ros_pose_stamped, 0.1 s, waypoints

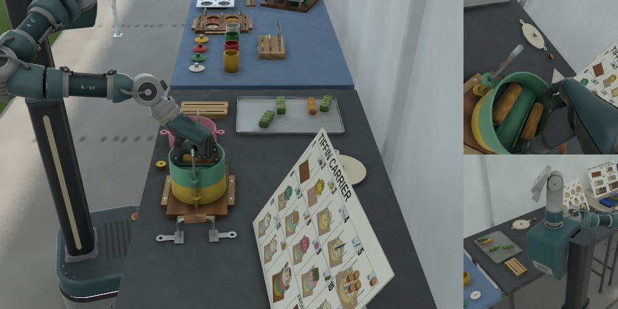R 290 -525 112, -4 -16 -99, 97 -25 0, 61, tips 15 -5 125, 15 98 125, 6 44 74, -10 40 66, -21 39 59. Base. Camera 132 -1556 867, 19 79 -58, 97 -24 -1
pose: {position: {x: 0.2896, y: -0.5253, z: 0.1122}, orientation: {x: 0.789, y: 0.609, z: -0.063, w: 0.051}}
gripper: {position: 0.0607}
thumb: {thumb_x: 0.0151, thumb_y: -0.0049, thumb_z: 0.1246}
index: {index_x: 0.0155, index_y: 0.0978, index_z: 0.1249}
middle: {middle_x: 0.0062, middle_y: 0.0438, middle_z: 0.0737}
ring: {ring_x: -0.0100, ring_y: 0.0405, ring_z: 0.0658}
little: {little_x: -0.0214, little_y: 0.0392, little_z: 0.0592}
base: {forward: 0.0000, left: 0.0000, turn_left: 0.000}

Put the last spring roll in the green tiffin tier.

pose: {position: {x: 0.2912, y: -0.5238, z: 0.1409}, orientation: {x: 0.789, y: 0.609, z: -0.064, w: 0.050}}
gripper: {position: 0.0602}
thumb: {thumb_x: 0.0154, thumb_y: -0.0041, thumb_z: 0.1246}
index: {index_x: 0.0156, index_y: 0.0981, index_z: 0.1248}
middle: {middle_x: 0.0062, middle_y: 0.0438, middle_z: 0.0738}
ring: {ring_x: -0.0100, ring_y: 0.0402, ring_z: 0.0656}
little: {little_x: -0.0209, little_y: 0.0396, little_z: 0.0584}
base: {forward: 0.0002, left: -0.0002, turn_left: 0.000}
